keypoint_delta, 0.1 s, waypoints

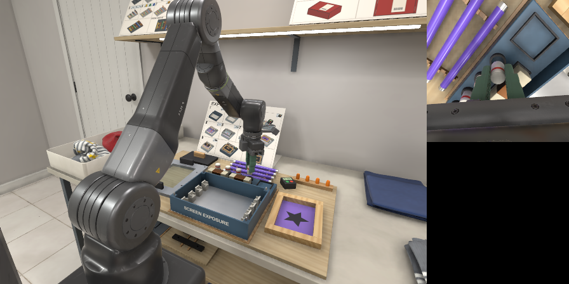R 143 393 787, 0 100 0, 26 0 -96, 19. Base. Camera 1286, 0 34 94, 100 0 0

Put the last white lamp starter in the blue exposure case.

R500512500503499495499500508 B500500500
